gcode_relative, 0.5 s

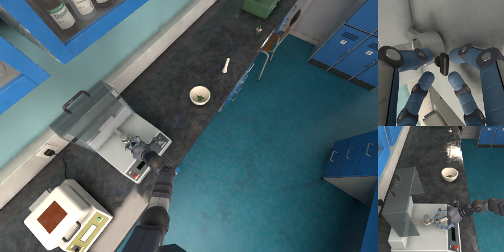R 233 406 947, 0 83 -56, -75 -38 -55, 33, tips 0 -24 146, 24 1 146, 0 25 147, -24 0 147. Base. Camera 246 32 1774, 30 21 -93, 58 -81 0

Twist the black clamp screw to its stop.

G91 G1 X0.1 Y8.0 Z-5.2 A0.0 B0.0 C0.0 S31.3
M100 (thumb) 0.0 1.1 0.0
M100 (index) -1.6 0.1 0.1
M100 (middle) 0.1 -1.8 0.0
M100 (ring) 1.8 0.0 -0.2
